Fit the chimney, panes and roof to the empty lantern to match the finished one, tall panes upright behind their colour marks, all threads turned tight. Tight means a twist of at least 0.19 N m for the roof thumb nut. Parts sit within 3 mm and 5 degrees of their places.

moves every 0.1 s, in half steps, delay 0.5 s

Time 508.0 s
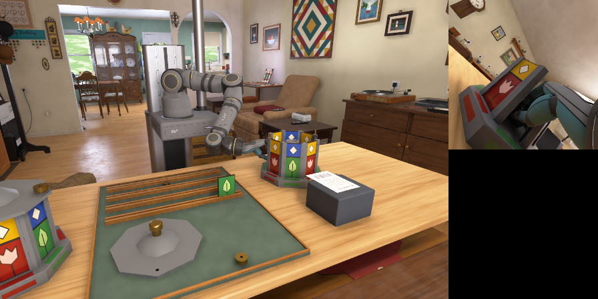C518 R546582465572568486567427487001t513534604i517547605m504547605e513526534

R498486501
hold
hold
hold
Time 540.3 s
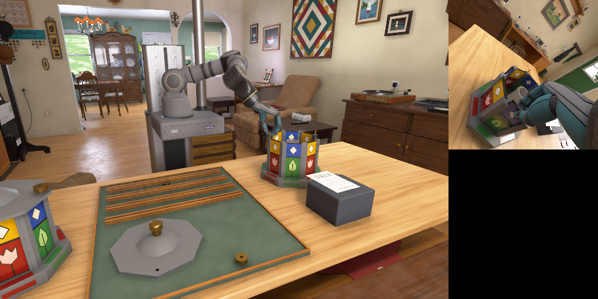C518 R542560466506600498598494481001t513534604i517547605m504547605e513502546

Rt500493500i500505500m500505500
hold
hold
R499492498
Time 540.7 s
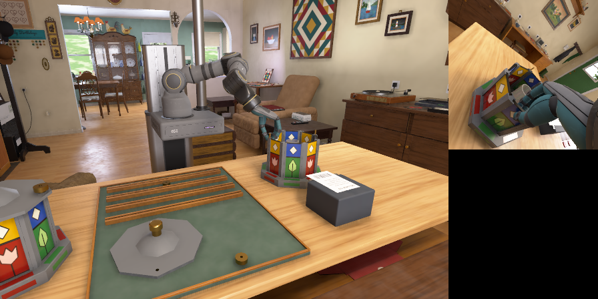C518 R542563466506600498598494481005t512532604i518549605m504549605e513504545

R499484498
R499466498
R498452501
R498430501
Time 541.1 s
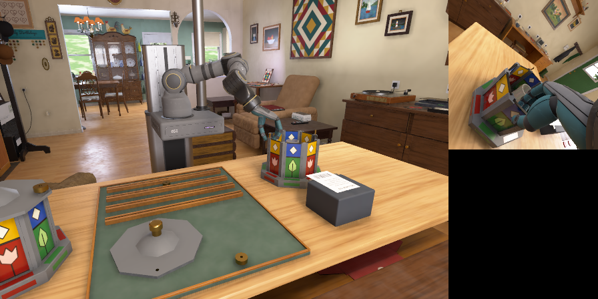C518 R542563466506600498598494481017t512525604i518554605m504555605e513504545

R498416501e491470509
R499404498m499500500e489468505
R498400496e488468504
R496408497e489470501
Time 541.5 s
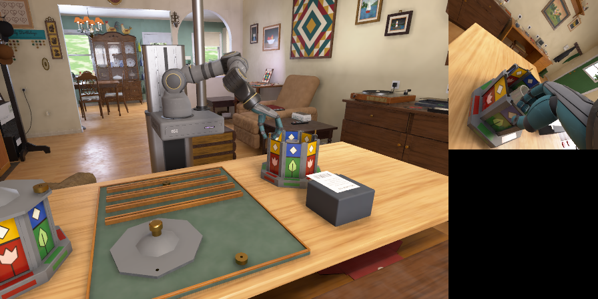C518 R542560465506600498598494481017t512525604i518554605m504555605e513503545

R497422499
R497442499
R499460498
R497476499
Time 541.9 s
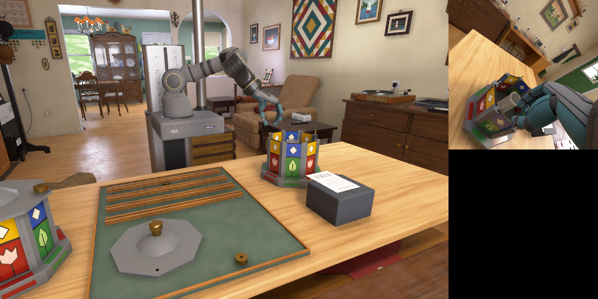C518 R542548466506600498598494481017t512525604i518554605m504555605e512499547

hold
hold
hold
R499498498
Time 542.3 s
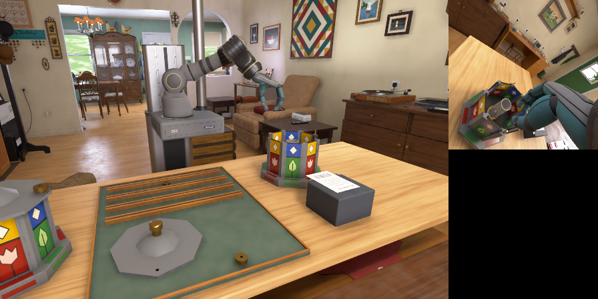C518 R542536466506600498598494481017t512524604i518554605m503555605e510494547

hold
B501499500
B507493500
B517482501
B527470502
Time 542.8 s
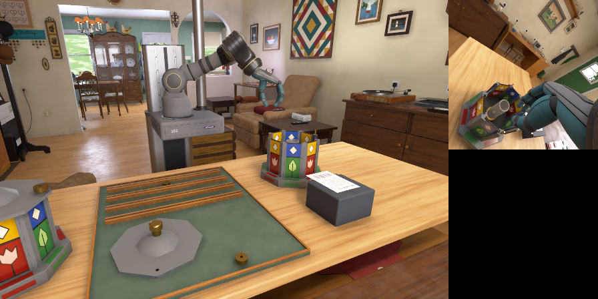C518 R542534466506600498598494481017t512524604i518554605m503555605e509493547

B534463502
B535462502
B530468502
B520478502
hold
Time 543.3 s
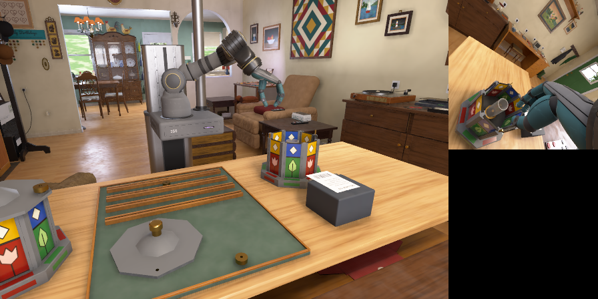C518 R541534463506600497598494481017t512524604i518554605m503555605e508493543

hold
hold
hold
hold
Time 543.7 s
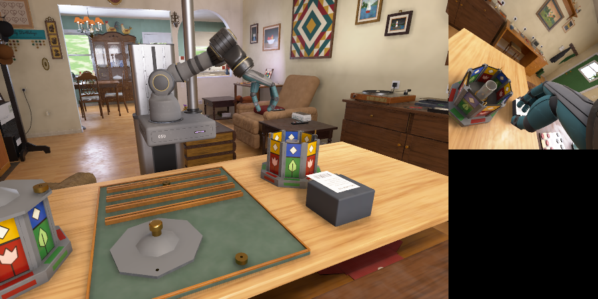C518 R532534444506600498598494482017t512524604i518554605m503555605e500493525

hold
hold
hold
R499502489496500497500
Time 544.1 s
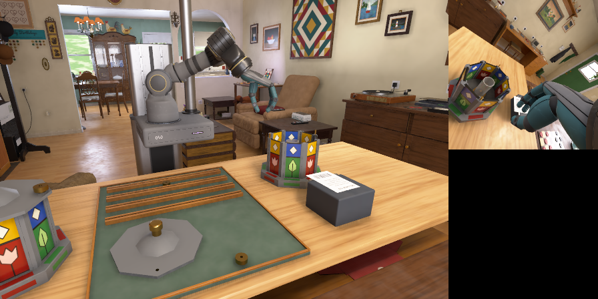C518 R532534443506600498598494482017t512524604i518554605m503555605e498493523

R504506469493502495500
R507514438483506489500e496498471
R509520403474510484500e491496453
R509524369464516478500e486494438
R503524339457524473500e479494423
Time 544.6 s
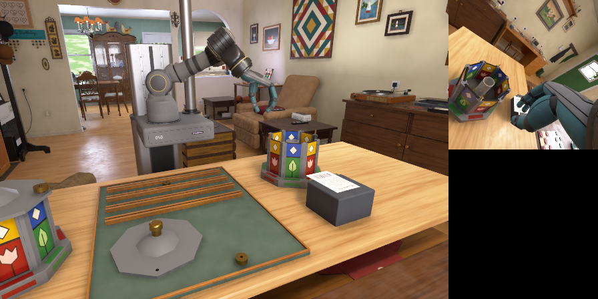C518 R532534442506600498598494482017t512524604i518554605m503555605e498493523

R489520312449536470500e470494412
R466514293446550469500e461492403
R435506282445566472500e450490398
R398500280452580477500e438488397
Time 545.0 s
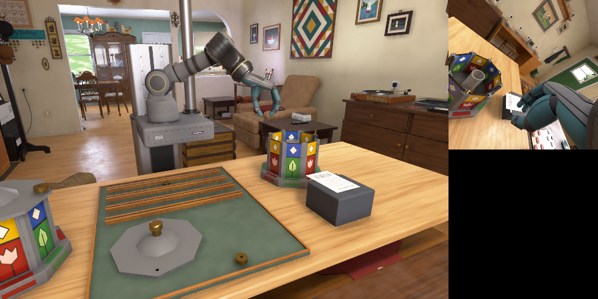C518 R533536433511599489597487480017t512524604i518554605m503555605e498493519

R362498292463594481500e427488398
R327502317479604486500e417488403
R304508351499608489500e410486412
R296516391520604492500
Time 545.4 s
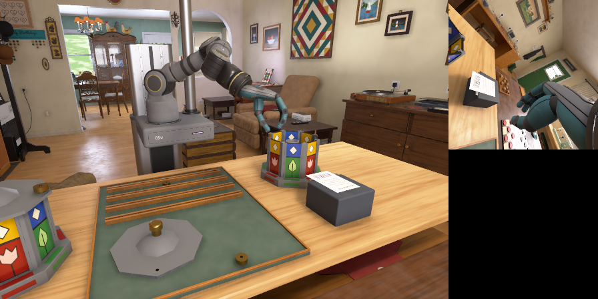C518 R533539404521590462589466469017t512524604i518554605m503555605e494492506

R299520432539596489500e402486431
R318520470553582484500e401486443
R347516500561566478500e405488454
R383508522563548474500
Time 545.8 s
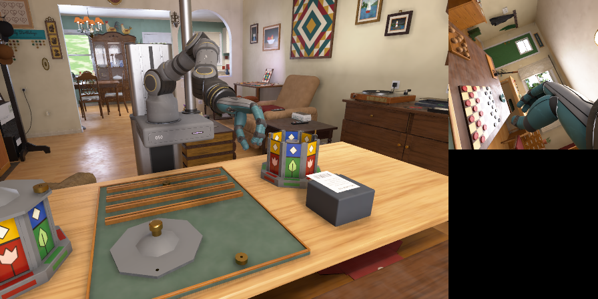C518 R513539371506579439562449441017t512524604i518554605m503555605e484491490

R414496535560530472500
R441486539552518471500
R460480536542508472500
R476478528529502478500
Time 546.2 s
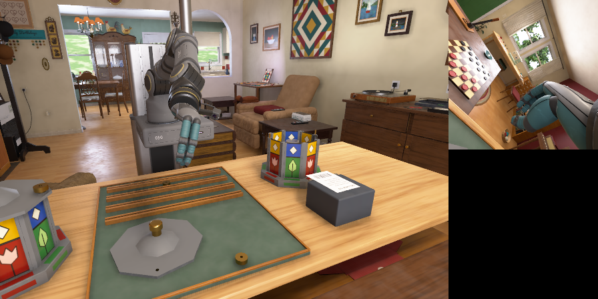C518 R482542360483589458521461410017t512524604i518554605m503555605e470488478

R487484518518500486500
R494492510510500493500
R497496504
hold
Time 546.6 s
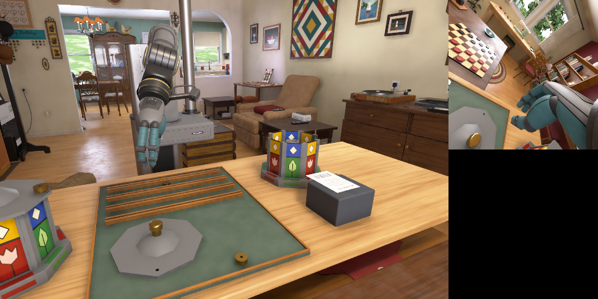C518 R469543366492599489501489401017t512524604i518554605m503555605e457487473

hold
hold
hold
hold
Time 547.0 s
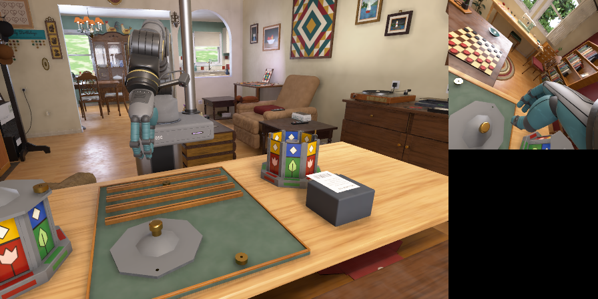C518 R467541369500600500500500400017t512524604i518554605m503555605e451486473

R499500503
hold
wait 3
R500508500t500495500i500505500m500504500
R500518500t500490500i500510500m500510500
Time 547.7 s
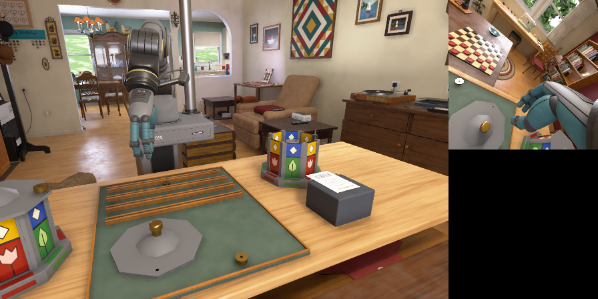C518 R467541369500600500500500400017t512524604i518554605m503555605e451486472

R500538500
R500556500
R500578500
R500596500
R500610500
R500614500
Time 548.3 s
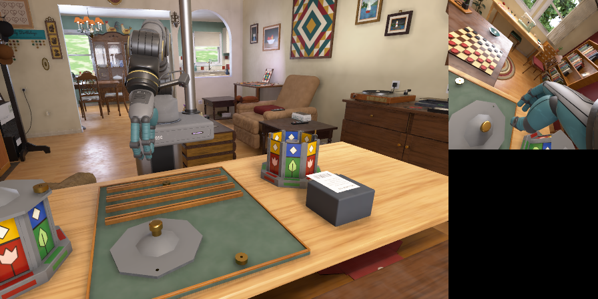C518 R467541370500600500500500400025t512521605i518559605m503558605e451485473

R500604500
R498588501
R498566501
R498548501
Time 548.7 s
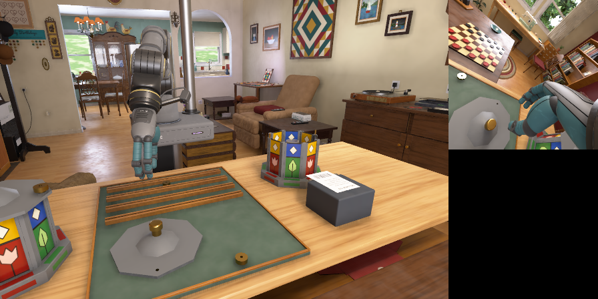C518 R467552369500600500500500400037t512515604i518564605m503565605e452488471

hold
hold
R500504500
hold
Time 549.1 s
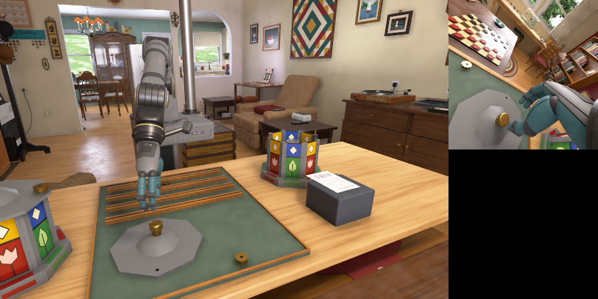C518 R467568369500600500500500400037t512515604i518564605m503565605e453494468

hold
hold
R497508499
R497518499t500503500i500497500m500498500
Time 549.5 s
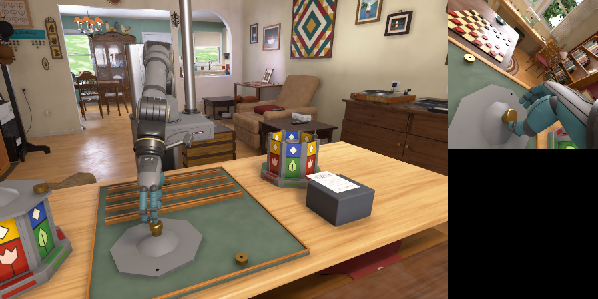C518 R467574370500600500500500400037t512515604i518564605m503565605e453497467

R497534499t500506500i500495500m500496500
R498546496i500495500m500496500
R498546496t500505500i500495500m500496500
R497540499t500504500i500495500m500496500
R497524499t500499500i500495500m500496500
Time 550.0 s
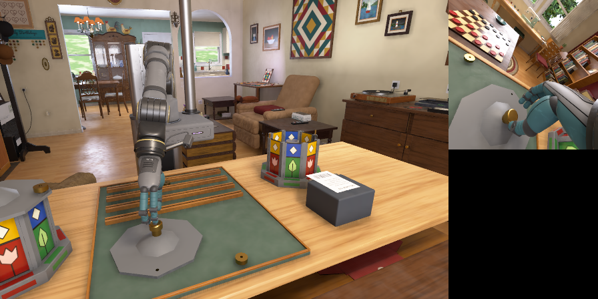C518 R467574369500600500500500400037t512515604i518564605m503565605e453497467

Rm500496500
Ri500500499m500496501
R500502500i500501500m500496501
Rm500495500
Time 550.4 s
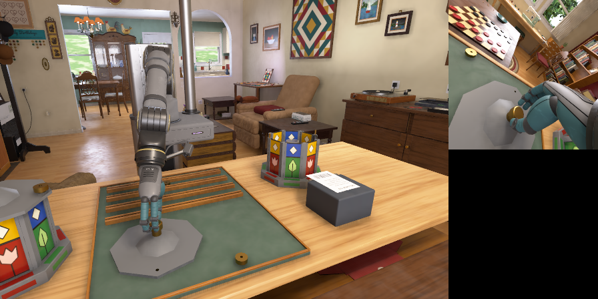C518 R467580369500600500500500400027t512520604i518559605m503561605e453501466

Rm500494499
Rm500494500
Rt501501500i500499500m500499500
Rt501505499i500496499m501499499
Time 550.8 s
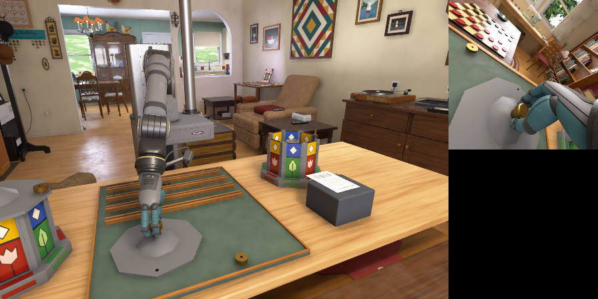C518 R467583369500600500500500400023t512519605i518555605m503556605e453503465

Rt501508498i500495498m501499498
Rt500504499i500497499m500499499
Rt500504500i500498500m500497499
Rt500504500i500498500
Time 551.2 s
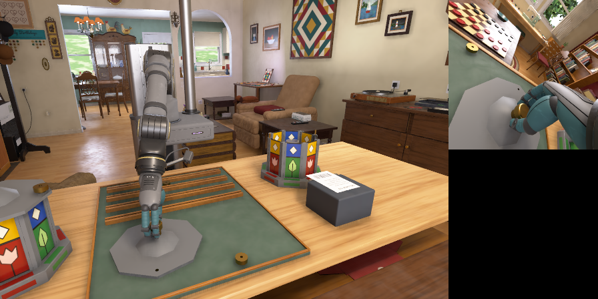C518 R467584369500600500500500400021t512519604i518557606m503550606e453503465

Rt500506499i500497499
hold
R498496501t500507499i500496499m500496499
Rt500506499
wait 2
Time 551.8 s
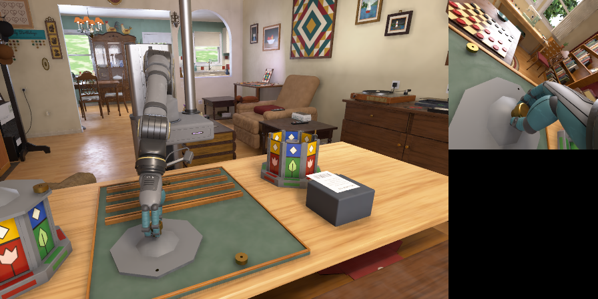C518 R467584369500600500500500400017t513522604i518553605m503551605e453503465

R500490500
R500482500
R500466500500498500500
R501452502
R509440509500494500500t500507498
R519434519500490500500t501508498i499495499
R535436534500484500500t501509498m500496498
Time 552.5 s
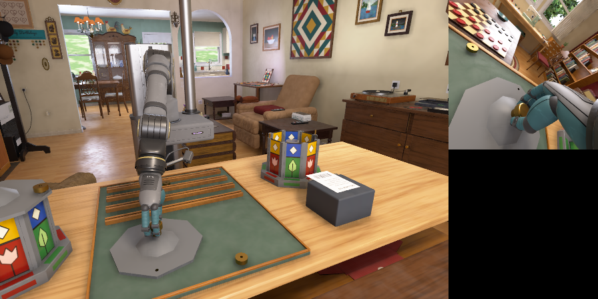C518 R467584369500600500500500400017t513522605i518553605m503550606e453503465

R550442549499478498500i499494499m501495498
R564446564499470498500t500509498
R578446577499464498500i500494498
R588440588500458500500
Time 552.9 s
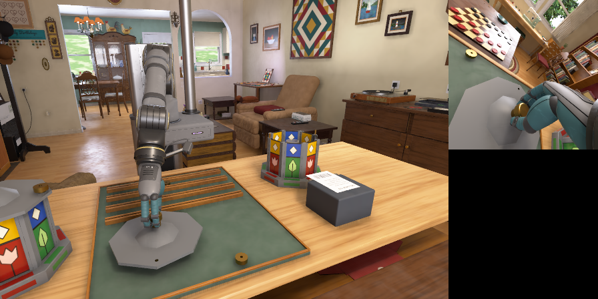C518 R467577370500600500501500400017t513522604i518553605m503550606e453499466

R596438595500454500500
R600436599500452500500
R601434601499452498500
R603434600499452498500
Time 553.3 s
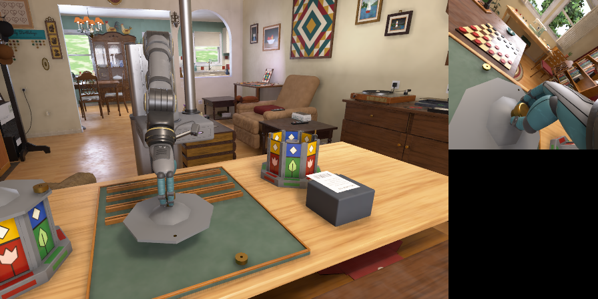C518 R475569377500600499513499401016t513523604i517553605m504550606e453489471

R603434600499452498500
R603434600499452498500
R601434601499452498500
R601436601497450499500
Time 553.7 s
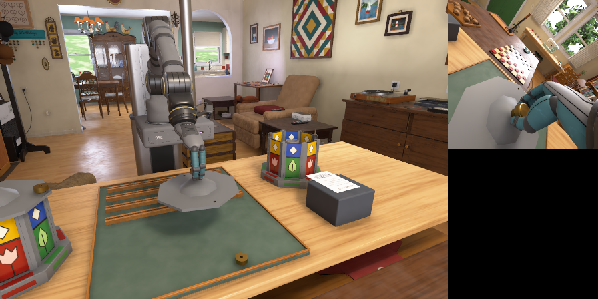C518 R489560391500600499536499407016t513522604i518553605m504550606e452478478

R602438603498450501500
R604444602498450501500
R607450603500450500500
R608460604499450498500
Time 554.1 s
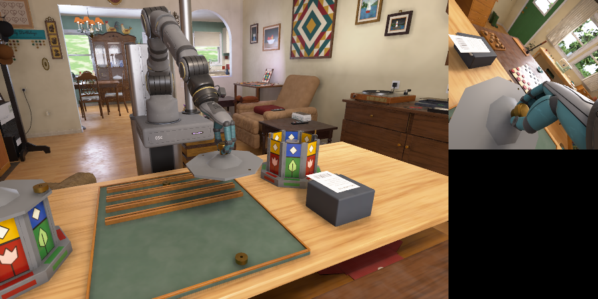C518 R505550406502600498558498419016t513522604i518553605m504550606e450470486

R608470606499450498500
R609480608497448499500
R609488608497448499500
R605492604497450499500
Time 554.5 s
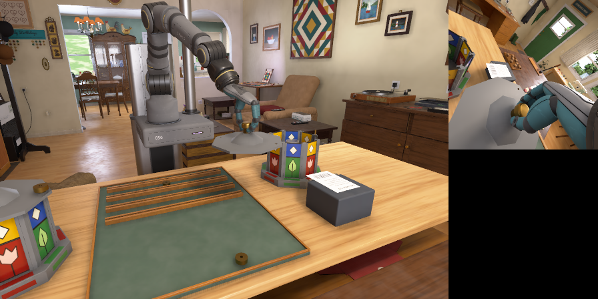C518 R521542422502600497577497437016t513522604i518552605m504550606e449466492

R597496596497454499500
R587496586497458499500
R577496575500464500500
R563496562500470500500
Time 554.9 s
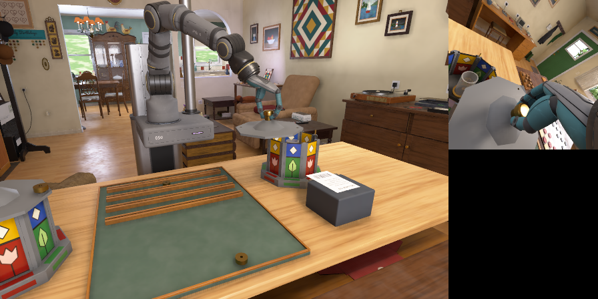C518 R537537438503600497591496460016t513522604i518552605m504550606e452465493

R551500550500476500500
R533508535500482500500
R521516523
R508522512499494498500
